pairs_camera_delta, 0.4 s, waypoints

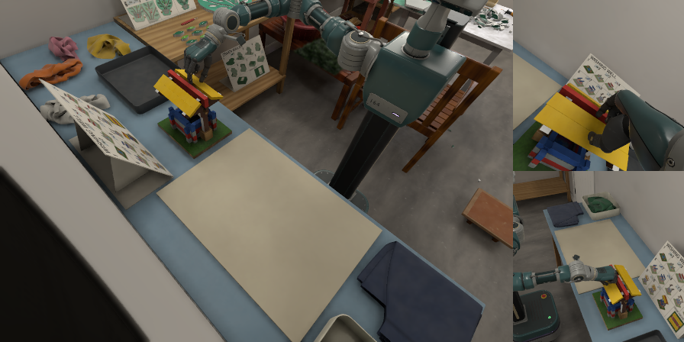R -214 -324 948, -29 73 62, -63 34 -70, 19, tips 15 23 124, 15 70 125, 7 44 74, -9 41 65, -22 40 59. Base. Camera 835, 6 -57 -82

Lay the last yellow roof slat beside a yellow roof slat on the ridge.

position x=+3 y=-10 z=-7 rotation rx=+0.0 ry=+0.1 rz=+0.9 grip=+1 thumb thumb_x=+0 thumb_y=+0 thumb_z=+0 index index_x=+0 index_y=+0 index_z=+0 middle middle_x=+0 middle_y=+0 middle_z=+0 ring ring_x=+0 ring_y=+0 ring_z=+0 little little_x=+0 little_y=+0 little_z=-1 | base forward=+0 left=-1 turn_left=+0.0
